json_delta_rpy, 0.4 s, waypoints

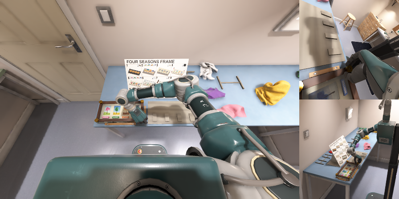R 324 52 831, 1 0 -100, -67 -74 -1, 23, tips 15 29 124, 23 63 125, 6 70 126, -10 40 66, -21 39 60. Base. Head 0 62. Camera 118 -1 1495, 47 0 -88, 0 -100 0

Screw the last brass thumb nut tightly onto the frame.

{"arm": {"position": {"x": -0.4, "y": -2.2, "z": -0.3}, "rotation": {"roll": 0.5, "pitch": -0.1, "yaw": -31.3}, "grip": 0.04, "thumb": {"thumb_x": 2.6, "thumb_y": 21.8, "thumb_z": -7.6}, "index": {"index_x": -1.4, "index_y": -10.2, "index_z": -3.4}, "middle": {"middle_x": -0.9, "middle_y": -12.6, "middle_z": -4.5}, "ring": {"ring_x": 0.0, "ring_y": 0.0, "ring_z": -3.0}, "little": {"little_x": 0.5, "little_y": 0.0, "little_z": -2.6}}, "base": {"forward": 0.0, "left": 0.1, "turn_left": 0.0}}
